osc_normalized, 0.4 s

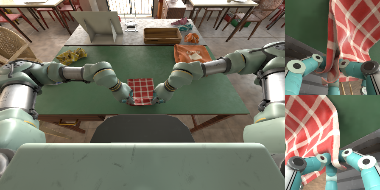R 355 -69 897, 0 36 -93, -95 -29 -11, 0, tips 0 -8 144, 10 3 144, -6 1 143. L 357 65 898, 0 -36 -93, 95 -28 11, 0, tips 0 8 142, 9 -3 142, -6 -1 141. Base. Head 0 58. Camera 95 0 1388, 53 0 -85, 0 -100 0

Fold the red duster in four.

[0.262, 0.020, 0.109, -0.021, 0.019, 0.002, 0.53, 0.000, 0.000, 0.000, 0.000, 0.000, 0.000, 0.000, 0.000, 0.000, 0.249, 0.020, 0.110, 0.019, 0.015, 0.001, 0.68, 0.000, 0.000, 0.000, 0.000, 0.000, 0.000, 0.000, 0.000, 0.000, 0.000, 0.000, 0.000, 0.000, 0.000]
